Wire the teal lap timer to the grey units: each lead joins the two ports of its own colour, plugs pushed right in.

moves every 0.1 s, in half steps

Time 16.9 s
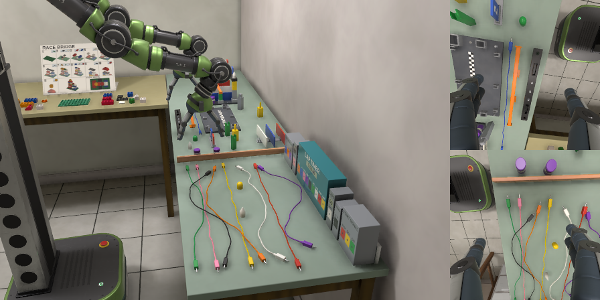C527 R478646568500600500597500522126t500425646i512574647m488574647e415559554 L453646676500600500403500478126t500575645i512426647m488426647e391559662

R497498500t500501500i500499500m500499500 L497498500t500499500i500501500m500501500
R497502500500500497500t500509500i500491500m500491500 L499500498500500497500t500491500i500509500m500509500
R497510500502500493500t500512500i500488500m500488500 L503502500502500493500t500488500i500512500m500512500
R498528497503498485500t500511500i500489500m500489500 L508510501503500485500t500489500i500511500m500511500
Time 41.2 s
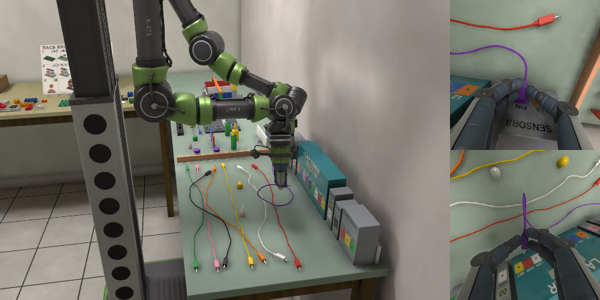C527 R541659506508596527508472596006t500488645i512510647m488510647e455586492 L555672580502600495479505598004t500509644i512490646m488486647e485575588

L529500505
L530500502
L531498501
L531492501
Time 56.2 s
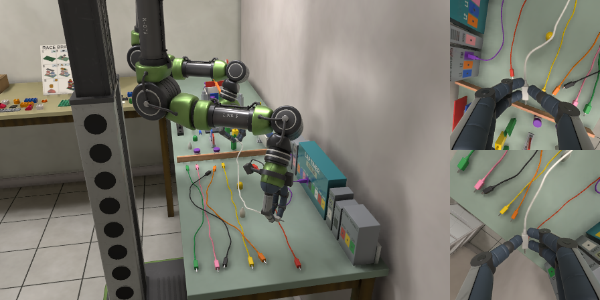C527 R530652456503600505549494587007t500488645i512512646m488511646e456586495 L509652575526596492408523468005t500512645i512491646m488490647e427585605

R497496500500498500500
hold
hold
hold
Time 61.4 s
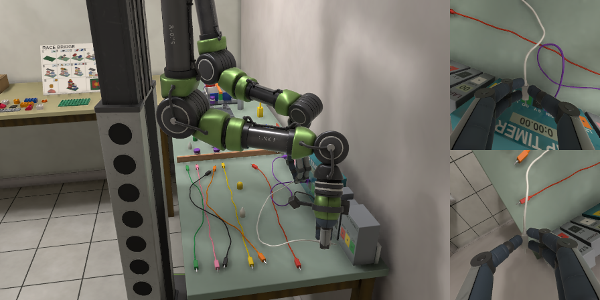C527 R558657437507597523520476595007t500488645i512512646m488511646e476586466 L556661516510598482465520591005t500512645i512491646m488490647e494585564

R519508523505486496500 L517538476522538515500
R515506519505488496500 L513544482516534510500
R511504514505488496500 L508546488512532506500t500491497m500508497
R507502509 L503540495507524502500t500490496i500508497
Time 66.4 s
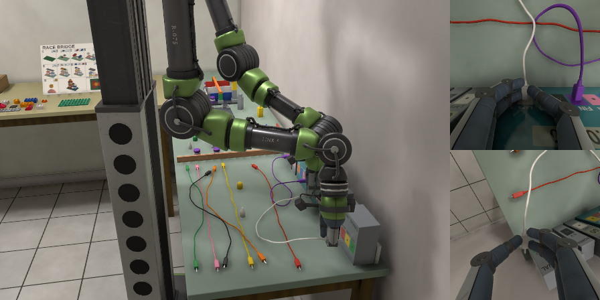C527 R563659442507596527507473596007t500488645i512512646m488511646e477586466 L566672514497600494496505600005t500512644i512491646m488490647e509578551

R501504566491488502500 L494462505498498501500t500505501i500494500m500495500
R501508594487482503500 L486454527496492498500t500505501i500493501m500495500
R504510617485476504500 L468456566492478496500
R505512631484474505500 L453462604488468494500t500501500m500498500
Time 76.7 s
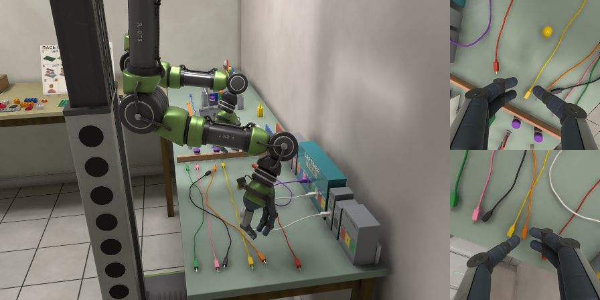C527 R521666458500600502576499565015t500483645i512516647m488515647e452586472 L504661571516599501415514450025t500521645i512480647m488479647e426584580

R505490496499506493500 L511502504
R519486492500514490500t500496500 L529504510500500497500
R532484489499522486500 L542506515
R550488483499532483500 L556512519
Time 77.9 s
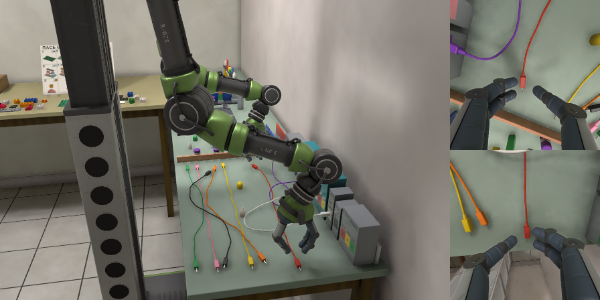C527 R545674449504600499598496518024t500479645i512520647m488520647e479585469 L526674578503600500414503450025t500521645i512480647m488479647e458586581

R509514495502510512500
R503506498 L501504502
R500502500500502503500
L498500501
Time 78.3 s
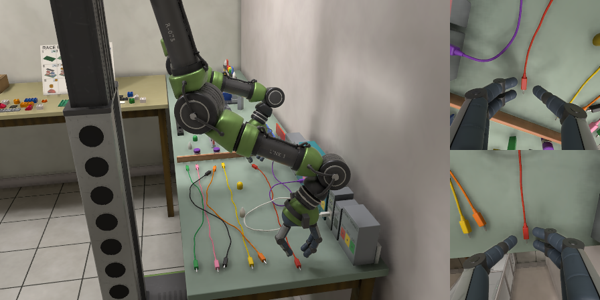C527 R546675449500600500599500515024t500479645i512520647m488520647e486584467 L527675579501600500414500450025t500521645i512480647m488479647e462585581

hold
hold
R500498500
hold
hold
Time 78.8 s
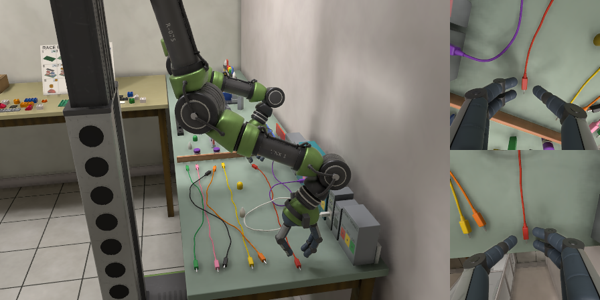C527 R546675449500600500599500515024t500479645i512520647m488520647e486584467 L527675579501600500414501450025t500521645i512480647m488479647e463585581

R498508501500502500500 L498508501
R500518503 L500516500
R501528502502504499500 L501528502498500501500
R502532503 L503532500
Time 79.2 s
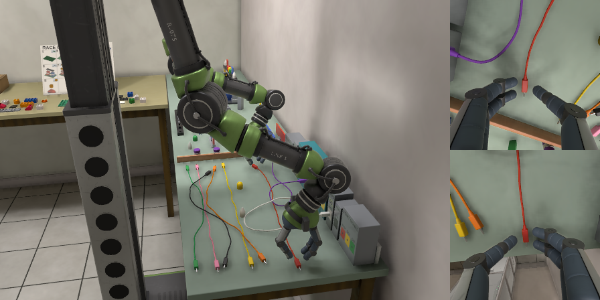C527 R546678449500600500599500514024t500479645i512520647m488520647e488584467 L527678579500600500413500450025t500521645i512480647m488479647e464585582

R501530502 L501532502
R498526501500502500500 L498526501
R497518500 L498518501
R497510500 L497512500
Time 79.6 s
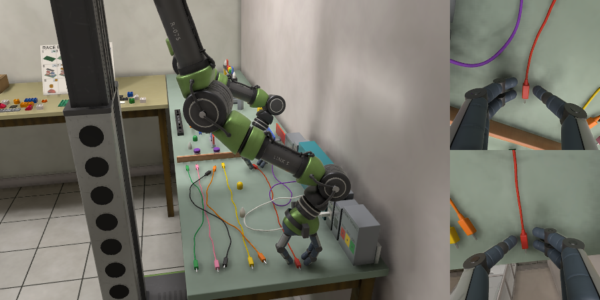C527 R547683449500600500599500513024t500479645i512520647m488520647e491583466 L528682579500600499414500450025t500521645i512480647m488479647e468584582

hold
R496502501 L497502500
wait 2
Rt500504500i500495500m500495500 Lt500496500i500505500m500504500
hold
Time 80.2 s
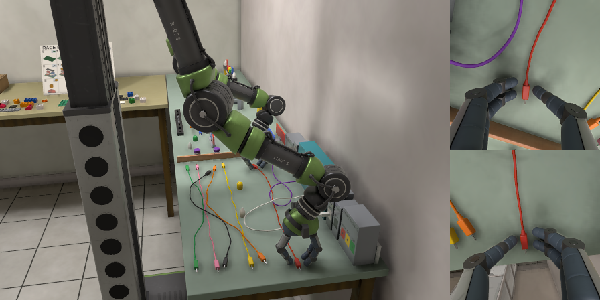C527 R547683449501600500599499512023t500479645i512520647m488519647e491582466 L528683579500600500414500450024t500521645i512480646m488480646e468584582

Rt500504500i500494500m500495500 Lt500496500m500505500
Rt500504500i500494500m500495500 Lt500496500i500505500m500505500
Rt500504500i500495500m500495500 Lt500496500i500505500
Rt500504500i500494500m500495500 Lt500496500i500505500m500504500
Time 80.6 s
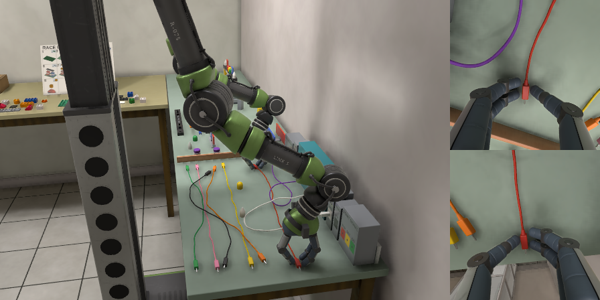C527 R547683449501600500599499512014t500484645i512515647m488514647e491583466 L528683579500600499414500450015t500517645i512485646m488484646e468584582

Rt500504500i500494500m500495500 Lt500496500i500505500m500504500
Rt500504500i500494500m500495500 Lt500496500i500505500m500504500
Rt500501500i500499500m500499500 Lt500501500i500505500m500505500
R496504501t500505498i500496498m500496498 Lt500499500i500501500m500501500
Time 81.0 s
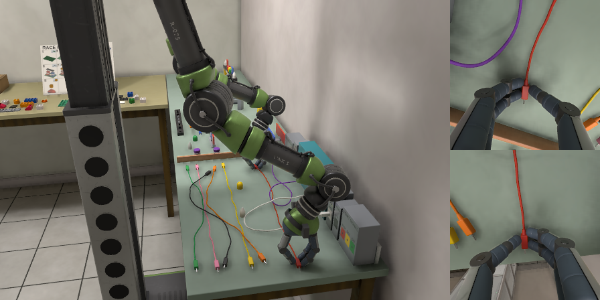C527 R547682449501600500599499512008t500486646i512511647m488511647e491582466 L528683579500600499414500450008t500514646i512490647m488488647e468584582

Rt500509495i500493496m500493496 Lt500494497i500503498m500503498
Rt500512495i500491496m500490496 Lt500489496i500506497m500505497
Lt500487495i500508496m500507497
Rt500510496 Lt500489496i500509497m500508497
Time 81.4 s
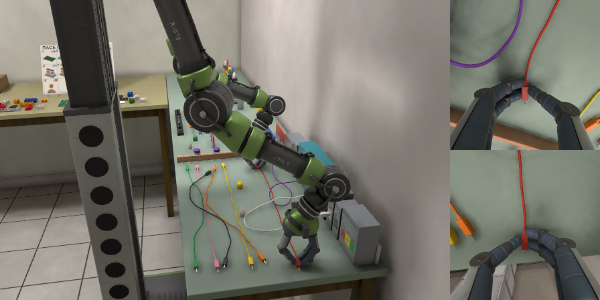C527 R547683449500600500599500512005t500488645i512510646m488510646e491582466 L528683579500600499414500450006t500512644i512490646m488489646e468584582

hold
hold
R496494501 L497494500
R496486501 L497486500
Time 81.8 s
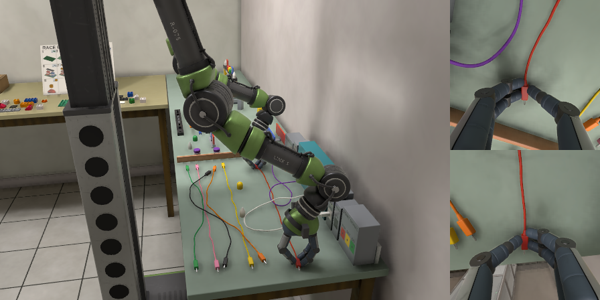C527 R547683449500600500599500512005t500488645i512510646m488510646e491583466 L528683579500600499414500450005t500512644i512490646m488489646e468584582

R497468502t500508497i500493497m500493497 L497468500t500492497i500507497m500507498
R497450502499500496500t500507498i500494498m500494498 L497452500502500499500t500494497i500506497m500505498
R497436502498500481500 L496436498503500488500t500494498
R494426502496500470500 L496424498504500476500m500506498
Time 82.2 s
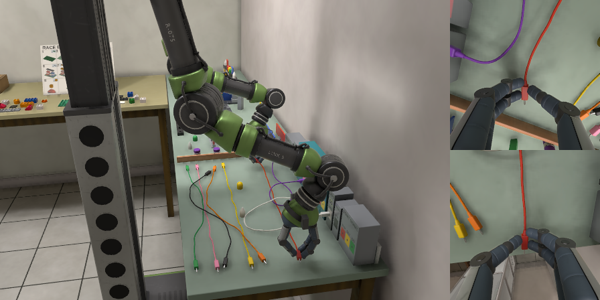C527 R547675450505600500599495513006t500487645i512510647m488510647e485584467 L528675579503600500414503450006t500512645i512490646m488489646e463585581

R493418503494500464500t500508497i500493497m500493497 L492418496503500469500i500506498
R487416503492500465500t500509496i500492497m500492497 L488416497502502468500t500492497i500507498
R467426501493496472500t500510495i500491496m500491496 L465426495503510469500t500491496i500508497m500507497
R442440495493490482500t500511495 L438440490504520473500t500490496m500508497
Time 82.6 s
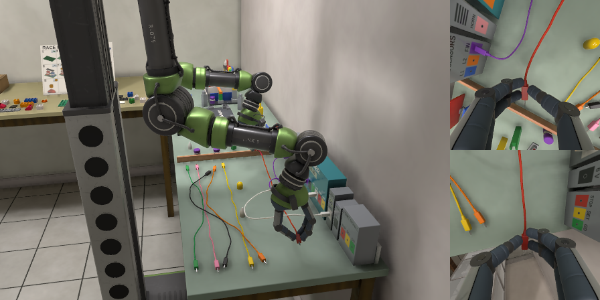C527 R544662450524597496596477514005t500488644i512510646m488510647e467586471 L525662578521598502414519452005t500512644i512490647m488489646e447586580

R414460489493484495500t500510496 L406462485506534482500i500509496
R393474485493480503500t500508497i500492497m500492497 L384476480507542489500t500490496
R381486483493478511500t500507498i500493498m500493498 L370486478507548497500t500493498i500506498m500506498
R381488483494476515500 L371488480507548499500
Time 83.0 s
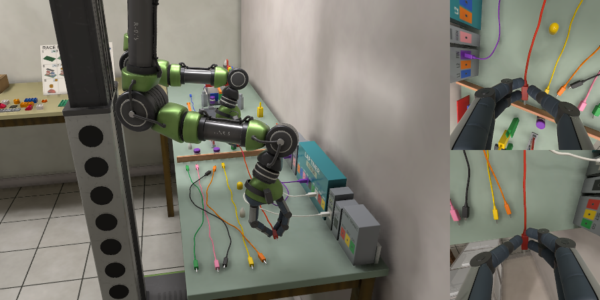C527 R530658448524597496595478524005t500488645i512510647m488510647e451585475 L510658575527596500408526471005t500512645i512490646m488489646e426584580

R406478488496474514500m500493497 L398478484507544497500
R439466495493468511500 L436468490507538492500t500493497i500507497
R478462502493462508500 L474464493505534491500
R502466506495456509500 L499468496505532491500
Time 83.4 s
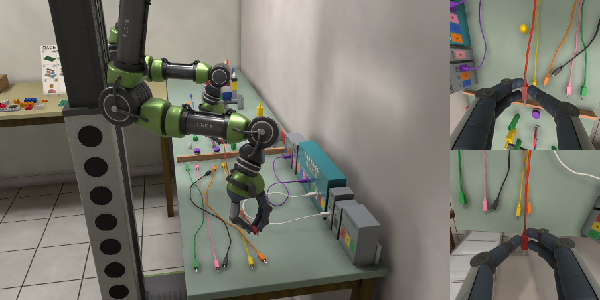C527 R517652446518598496589486543005t500487645i512510647m488510647e441583478 L496652573531595497405531497006t500512645i512490647m488489646e412580584

R515472509498452510500 L513472497505530491500
R519476511499452511500 L517476496505530491500
R517478512499452511500 L519478495504528492500
R517480515498452514500 L518480491504528492500
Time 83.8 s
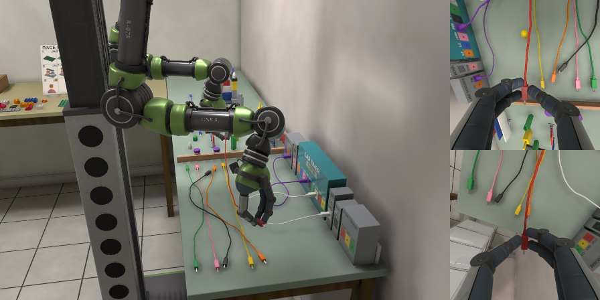C527 R520648448512599499574492566005t500487645i512510647m488510647e442583476 L499648572535594494407535514006t500512645i512490647m488489646e411580585

R515482519500452516500 L518482491504528492500
R515484522500452516500 L518482488505530493500
R514486524503454516500 L518486488505528493500
R514488524504456515500 L519488485505528493500
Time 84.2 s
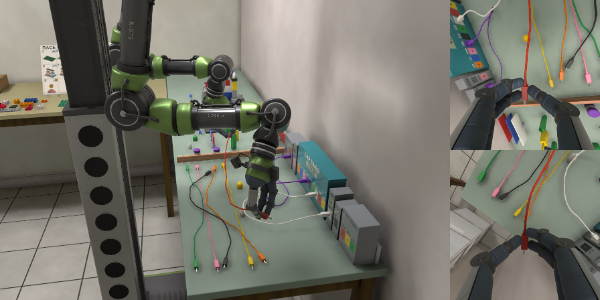C527 R522646451504600501557497582005t500487645i512510647m488510647e444584473 L502646570537592491412538528006t500512645i512490647m488489646e413580587

R512488521503462510500 L516490488505524496500
R509490518502466506500 L514490489503520498500
R507492515501474502500 L509492493503516498500
R503496510501482502500 L506496495
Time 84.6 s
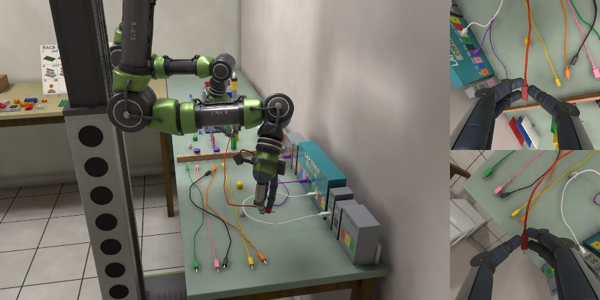C527 R524644455498600503538498593005t500487645i512510647m488510647e446584472 L505644568538592488417539540006t500512645i512490647m488489646e415581587

L503498498502506499500
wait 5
R500500500
hold
hold
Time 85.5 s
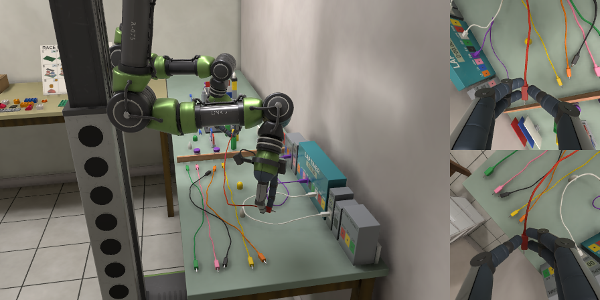C527 R524644455498600503536498593005t500487645i512510647m488510647e446584472 L505644568538592488418539542006t500512645i512490647m488489646e415581588

B504499496
B515495486
B529490472
B541485460
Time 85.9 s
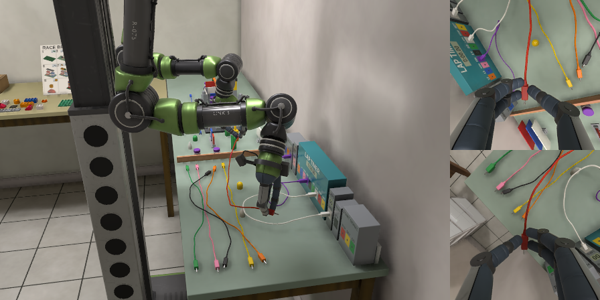C527 R527644450499600503540498591005t500487645i512510647m488510647e449584470 L514644563538591486421540546006t500512645i512490647m488489646e424581588

B546483455
L511502494 B545484457
B536488466
B522493479
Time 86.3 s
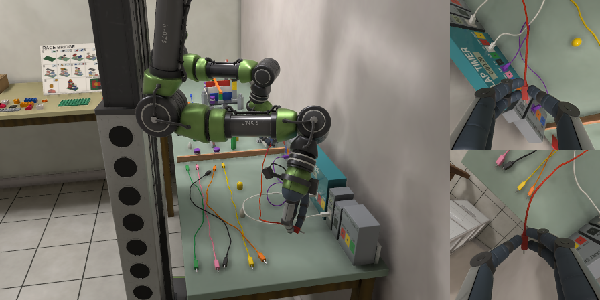C527 R539645436498600504550498587005t500487645i512510647m488510647e462584465 L538645550534592482425538554006t500512645i512490647m488489646e450581585

hold
hold
hold
hold
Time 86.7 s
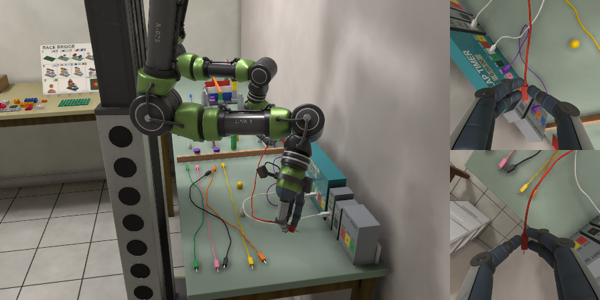C527 R536644436499600503551498586005t500487645i512510647m488510647e462584465 L536644550535592481427540555006t500512645i512490647m488489646e452581585

hold
hold
hold
hold
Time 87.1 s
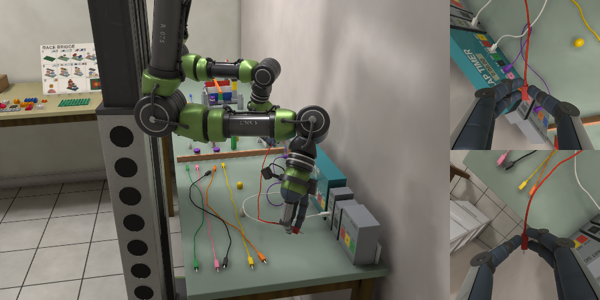C527 R538645435498600503551498586005t500487645i512510647m488510647e463584465 L539644549535592482426539555006t500512645i512490647m488489646e453581584

hold
hold
hold
hold
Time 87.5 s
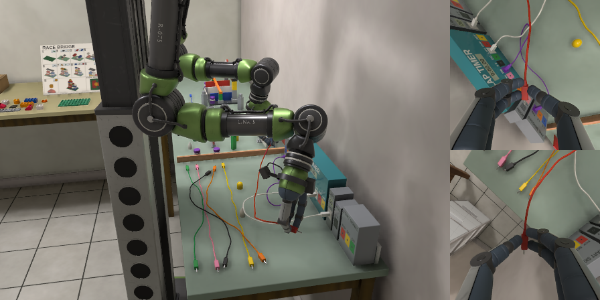C527 R537644435499600503551498586005t500487645i512510647m488510647e463584465 L538644549535592482426539555006t500512645i512490647m488489646e453581584

R502500499
hold
R500500500
R507498505500496500500 L499498498500502500500
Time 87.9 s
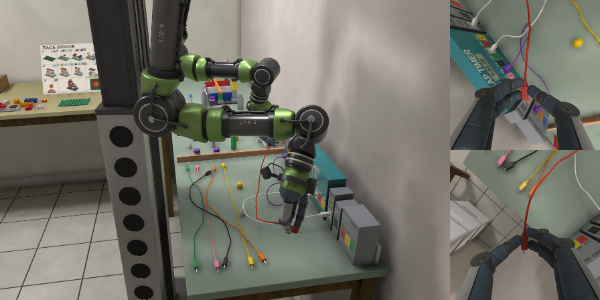C527 R538644435498600503551498586005t500487645i512510647m488510647e463584465 L538644549535592482426539555006t500512645i512490647m488489646e453581584

R520498509500492500500 L503498495499504498500
R548498518500484500500 L510500490500510497500
R575500527502478499500 L517500483500516497500
R601500537502468499500 L525500477503520498500
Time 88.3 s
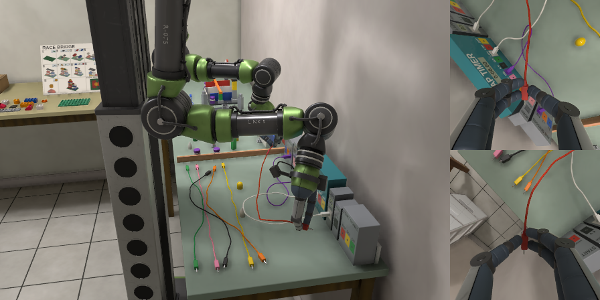C527 R544644438498600503545498589005t500487645i512510647m488510647e468585463 L539644548535592480429540558006t500512645i512490647m488489646e454581584

R617500544503462500500 L530500471503524498500
R618504552502456499500 L532506459504528499500
R606514559503454500500t500508497i500492497m500493497 L528516452504530502500
R577528564503452498500t500510496m500492497 L525528439507532505500
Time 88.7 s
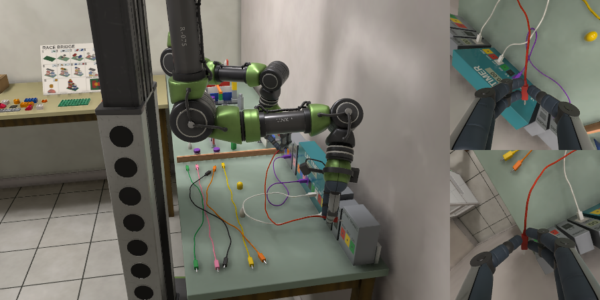C527 R563645446497600504523497597005t500487645i512510647m488510647e482586461 L545645542532592477439539569006t500512645i512490647m488489646e461583583

R548540567503450498500t500511495i500491496m500491496 L519542428507532509500
R517554569503450498500i500490496m500490496 L515552416509532511500
R498566568503450498500 L512558413510532512500
R491580559503454498500 L512552422507530509500t500492497i500508497m500507497
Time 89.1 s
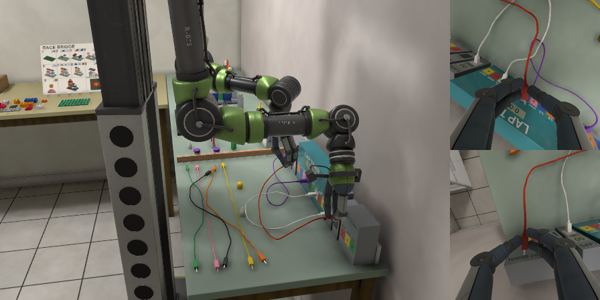C527 R569655458496600504491496599005t500488645i512510647m488510647e485586462 L548655527521595477452531582006t500512645i512490647m488489646e474586577

R491590546503460498500 L510542438506526508500t500490496i500509497m500508497
R495586529502472499500 L506526462504518505500t500489495i500510496m500509496
R497574515502482499500 L503512482501512502500t500491496i500508496m500507497
R501552507502490499500 Lt500493497i500507497m500506498
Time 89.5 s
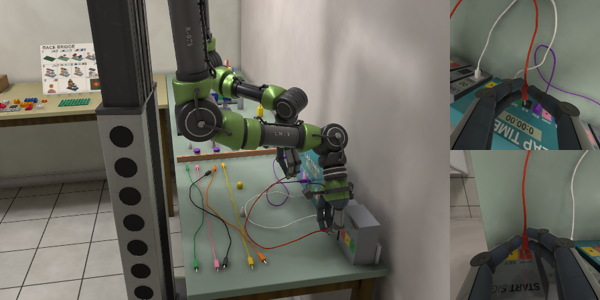C527 R568669463496600504475495597005t500488645i512510647m488510647e485586462 L550659521516596477460528588005t500512644i512490647m488489646e481586572

R498534501502494499500 L500500500500504500500
R498518501t500507497i500493497m500493497
R497508500
hold
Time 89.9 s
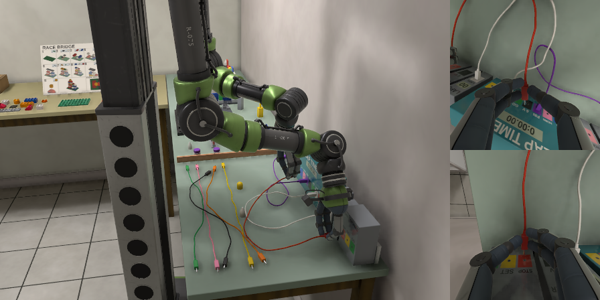C527 R568672463496600505473494596005t500487645i512510647m488510647e486586462 L550659521516596477462528588005t500512645i512490647m488489646e482586572

hold
hold
R503500500500498500500
R507500502499496498500
R512498503499494498500
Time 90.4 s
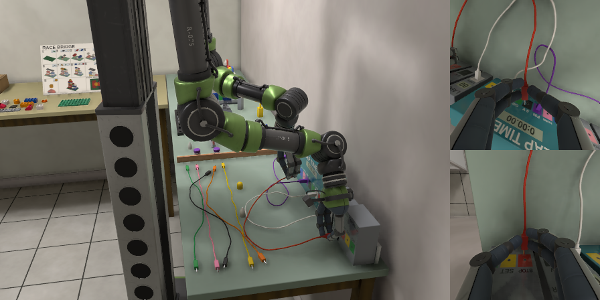C527 R569673463496600505472495596005t500487645i512510647m488510647e486586462 L550659521516596477461528588005t500512645i512490647m488489646e482586572

R514498504499494498500
R515498503
R514498504
R512498503
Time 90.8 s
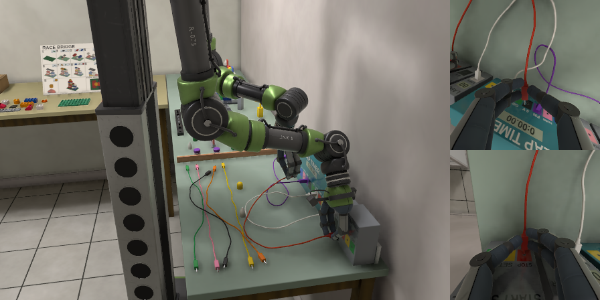C527 R571673464497600504470495595005t500487645i512510647m488510646e488586463 L550659521516596477461528588005t500512645i512490647m488489646e482586572

hold
R506498501t500508497
Rt500509497i500492497m500492497
Rt500511496i500491496m500491496
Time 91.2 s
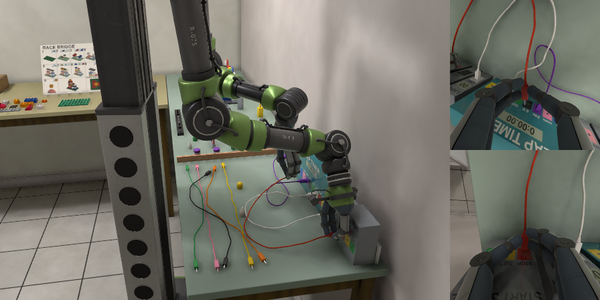C527 R572673464496600504470495595005t500488645i512510647m488510646e489586463 L550659521516596477462528588005t500512645i512490647m488489646e482586572

Ri500490496m500490496
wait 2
R507498502t500514494i500488495m500488495
R511498504t500515493i500487494m500487494
R518496503
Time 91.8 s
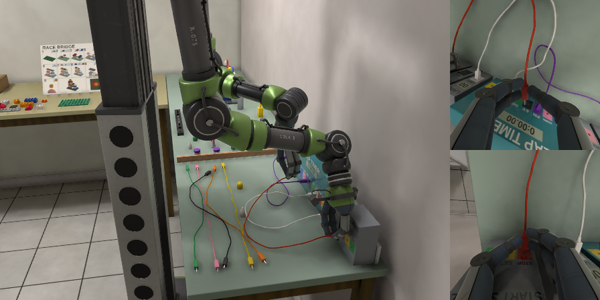C527 R572673464496600504470495595004t500488645i512510647m488510646e490586463 L550659521516596477461528588005t500512645i512490647m488489646e482586572

R524494504
R527494504
R529492505
R531492506
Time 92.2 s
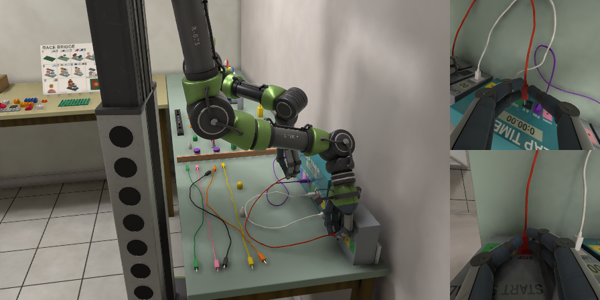C527 R575672464496600504470495595004t500489644i512510647m488510646e493586463 L549659521516596477462528588005t500512645i512490647m488489646e482586572

R525494506
hold
R524494504
R521494504
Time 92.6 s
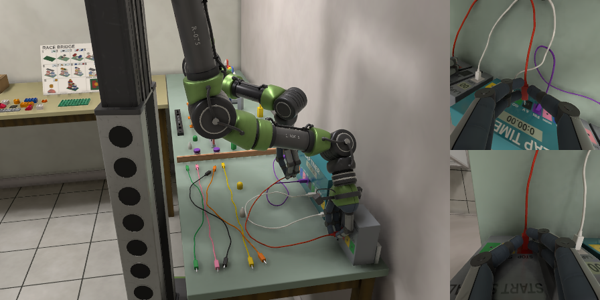C527 R575672464495600504470495595004t500489644i512511647m488510646e493586464 L549659521516596477462528588005t500512645i512490647m488489646e482586572

R515494503
R507496502
R498496501
R494498499
